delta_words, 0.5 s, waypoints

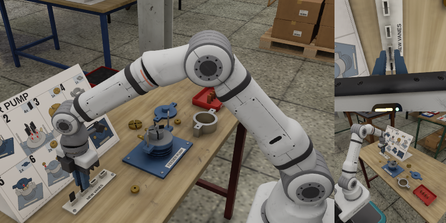R -238 676 667, 0 100 0, 86 0 -52, 16. Camera 725, 0 55 84, 100 0 0

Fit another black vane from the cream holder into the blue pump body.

R down 2 tipaway 0 close 16
